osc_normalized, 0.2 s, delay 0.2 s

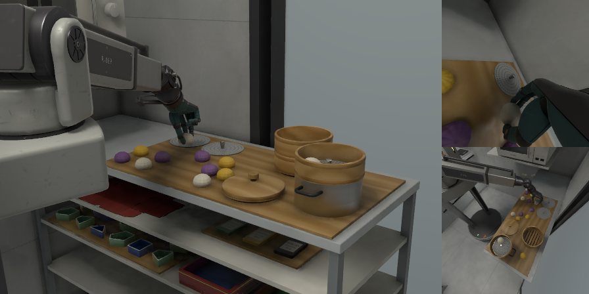R 636 457 65, 14 -17 -98, 79 61 0, 40, tips 15 18 122, 23 74 123, 6 73 122, -8 30 74, -18 31 67. Base. Camera -195 -826 523, 57 76 -31, 79 -61 -2

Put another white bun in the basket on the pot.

[0.004, -0.099, 0.104, -0.001, -0.001, -0.053, 0.18, 0.000, 0.000, 0.000, 0.000, 0.000, 0.000, 0.000, 0.000, 0.000, 0.000, 0.000, 0.000, -0.002, 0.002, 0.007, 0.000, 0.000, 0.000]
